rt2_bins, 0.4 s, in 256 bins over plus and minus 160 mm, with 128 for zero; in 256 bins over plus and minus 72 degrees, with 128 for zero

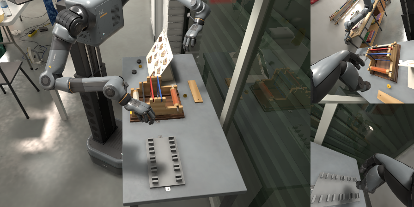R 516 -335 285, 26 2 -97, 96 9 26, 26, tips 17 25 123, 25 68 124, 6 68 124, -13 40 67. L 509 236 373, 7 -8 -99, 16 99 -6, 52, tips 17 -12 124, 27 -81 125, 6 -81 125, -13 -40 66. Base. Camera 876 -965 1105, -32 64 -70, 89 45 0

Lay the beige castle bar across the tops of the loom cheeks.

0 128 129 128 128 128 128 186 128 128 128 128 128 128 128 128 128 128 128 128 128 129 128 128 128 128 117 128 128 128 128 128 128 128 128 128 128 128 128 162 131 149
